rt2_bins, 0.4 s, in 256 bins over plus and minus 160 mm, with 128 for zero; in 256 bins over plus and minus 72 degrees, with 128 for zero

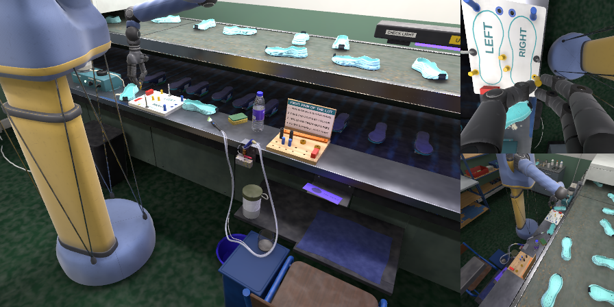R 478 -68 917, -8 -1 -100, -98 20 8, 0, tips 0 -13 176, 15 15 178, -15 6 176. Base. Camera -1010 -1080 1562, 80 24 -55, 30 -96 1

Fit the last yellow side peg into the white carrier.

0 136 158 76 128 128 123 255 128 128 128 128 128 128 128 128 128 128 128 128
